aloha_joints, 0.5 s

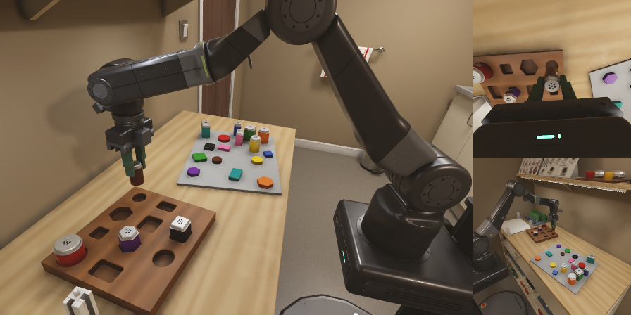R joints -8 55 52 0 73 16, 718 33 125, 0 0 -100, -13 -99 0, 32. Torso joints 499. Camera 384 537 497, 13 -86 -50, -98 -20 8
[-0.148, 0.965, 0.908, 0.004, 1.269, 0.280, 0.29, 0.499]

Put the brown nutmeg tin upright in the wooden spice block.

[-0.148, 1.010, 0.933, 0.004, 1.199, 0.280, 0.20, 0.499]
